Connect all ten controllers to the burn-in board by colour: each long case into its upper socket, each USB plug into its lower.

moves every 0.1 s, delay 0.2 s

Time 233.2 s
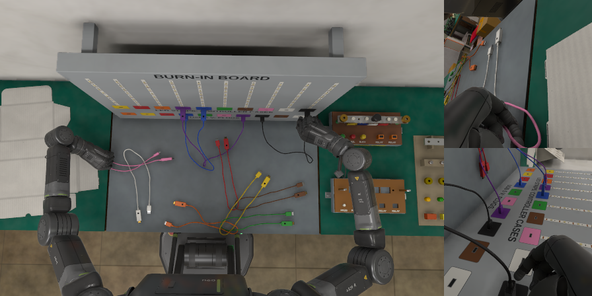C582 R578776307497559581400497499017t515524624i515569625m507543569r490542560l478540555e612745194 L396822277527594522437500577000t516458607i519449608m507455563r490457556l478458551e382757217

R491488476499499502500
R488486470496498503500r500500502
R483487468493496505500l501500502
R479491469491495506500r500500501
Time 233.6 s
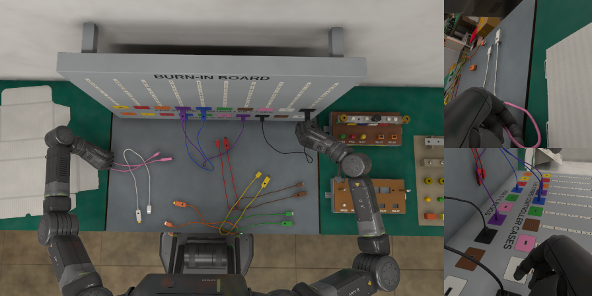C582 R576773301496560580400496498017t515524624i515569625m507544573r490540565l478539558e614742190 L396822277527594521437500577000t516458607i519449608m507455563r490457556l478458551e382757217

R476496473491495507500e504494491
R477499478492496506500
R483500486
R492500493497499501500
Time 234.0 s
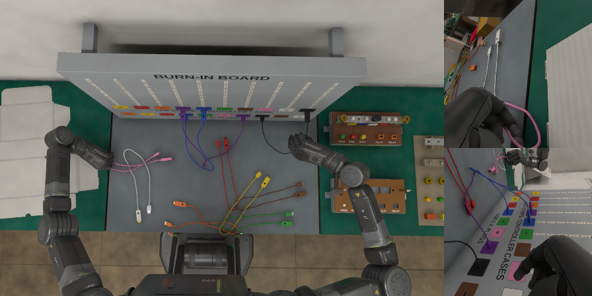C582 R568771289486568572401487493017t515524624i515569625m507544574r490540566l479539559e618736185 L396822277527594522437500577000t516458607i519449608m507455563r490457556l478458551e382757217

hold
hold
hold
Ri500501501
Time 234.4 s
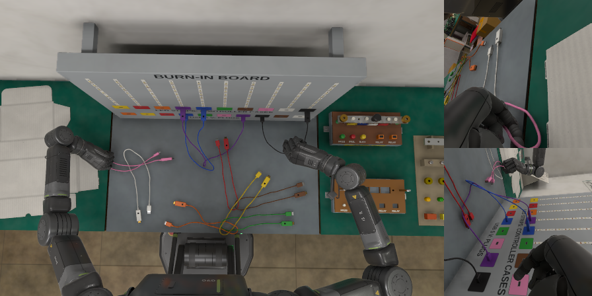C582 R565771286484570569401485492017t515524624i515569625m507544574r490540566l479539559e618736184 L396822277527594522437500578000t516458607i519449608m507455563r490457556l478458551e382757217

Rt500493502i500509502
Rt500480502i500522501
Rt500471500i500529498
Rt500473497i500526496
Rt500482497
hold
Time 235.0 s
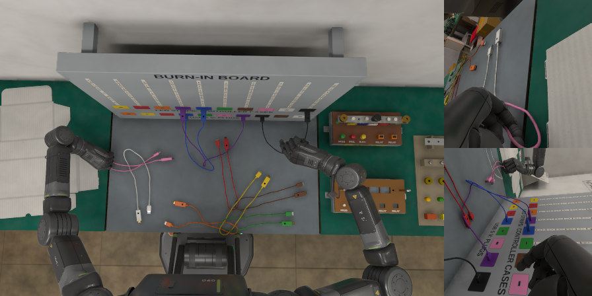C582 R565771286484570569401485492046t515506626i515591627m507544574r490540566l479539559e618736184 L396822277527594522437500577000t516458607i519449608m507455563r490457556l478458551e382757217

hold
hold
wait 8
R489501494500499500500t500501500i500496501
R478504489t500506501i500487502
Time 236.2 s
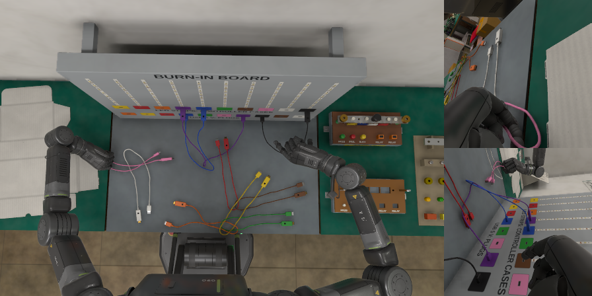C582 R565771286484570569401485492072t515488623i515606623m507544574r490540566l479539559e618736184 L396822277527594522437500577000t516458607i519449608m507455563r490457556l478458551e382757217

R468507484500498500500t500511501i500482497
R462508481500497499500t500514500i500485493
R455511477500496499500t500513496i500488486
R451512475499495499500t500512489i501489486
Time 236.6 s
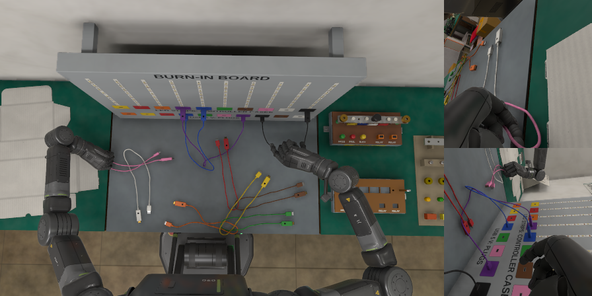C582 R558773283483570569401485491059t515494624i515592625m507544574r490540566l479539559e618736183 L396822277527594522437500577000t516458607i519449608m507455563r490457556l478458551e382757217

R448512474499495499500t501512484i502490491
R447512474499494498500t501509487i502490497
R448512473499494498500t501511492i501494499
R448512473499493498500t500505499i500498499
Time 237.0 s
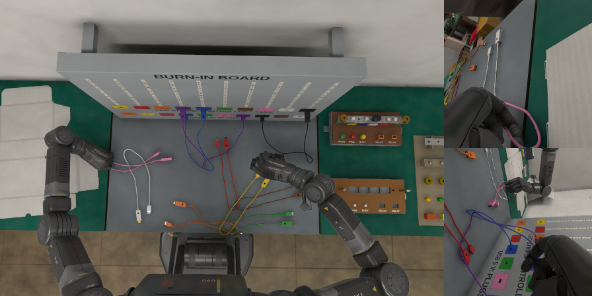C582 R539778274481571567402487485033t516512614i516576608m507544574r490540566l479539559e617739185 L396822277527594522437500577000t516458607i519449608m507455563r490457556l478458551e382757217

R448513473499493498500t500508498i501492497m500500499r500501498l500500499
R448513475499493498500t500502499i500499500m500500501r500501500l500500501
R447513477499493498500t501502499l500500501
R446513481499493498500i500502501r500500501
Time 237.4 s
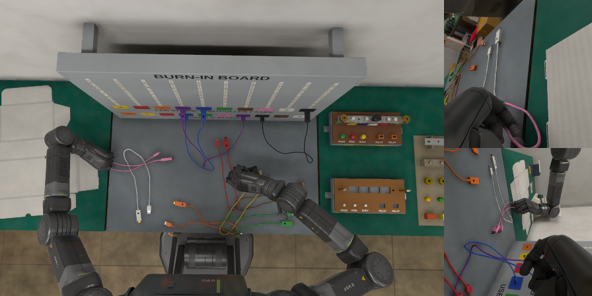C582 R518783263477573565403490477020t516521607i517569607m507544574r490540566l479539559e611749189 L396822277527594522437500578000t516458607i519449608m507455563r490457556l478458551e382757217

R445513489499493498500t501505499i501494498m500500498r500500499l500500498
R444514496499492497500t500501500i500501500m499500500r500499500l500499500
R444514504499492497500
R444514509499493497500m500500501r500500501l500500501e449520532
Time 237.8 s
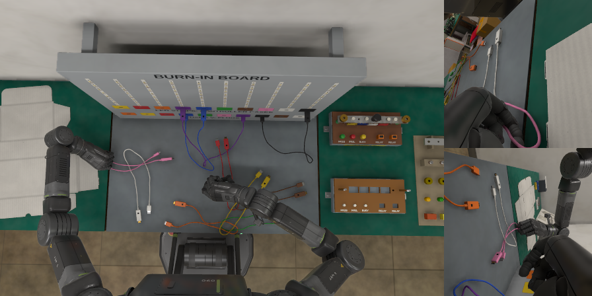C582 R497789256473574561406492468016t517524606i518567607m507544574r490541566l479539559e596764195 L396822277527594522437500578000t516458607i519449608m507455563r490457556l478458551e382757217

R445514512499493498500e450514532
R445514512500493498500e450509530
R445513512500493498500
R445512513500494498500
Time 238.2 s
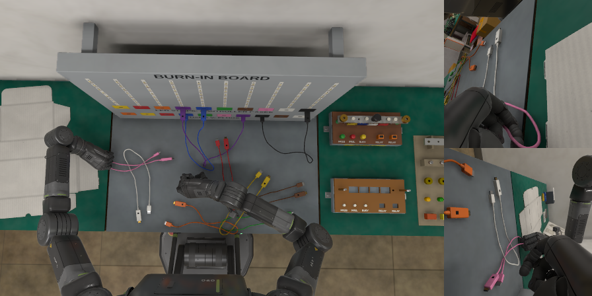C582 R475795259470576558409496459017t517525606i517569607m506544574r490540566l478539560e576773207 L396822277527594522437500577000t516458607i519449608m507455563r490457556l478458551e382757217

R446513513499494499500
R446514513499494499500
R449516515500495499500
R452518517500495499500e451487520
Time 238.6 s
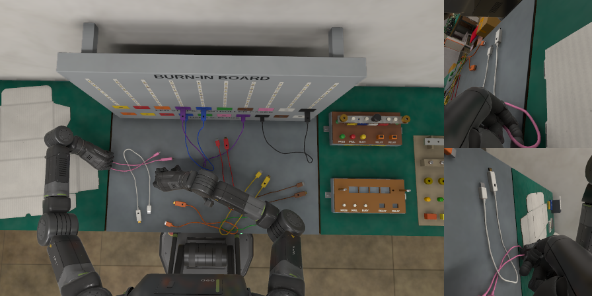C582 R452801264468578554413498451017t517525606i517569607m506544574r490540566l478539560e555774217 L396822277527594522437500577000t516458607i519449608m507455563r490457556l478458551e382757217

R460520520500496499500e459481523
R468520522500497499500e465476525
R478520521e471478520
R484518520501499500500e474480514
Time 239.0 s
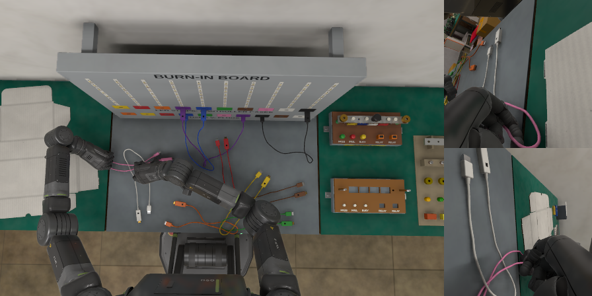C582 R433808270466579551417499445017t517525606i517569607m506544574r490540566l478539560e536770225 L396822277527594522437500577000t516458607i519449608m507455563r490457556l478458551e382757217

R490515516e477484509
R493511513e481487507
R497506507e488492504
hold
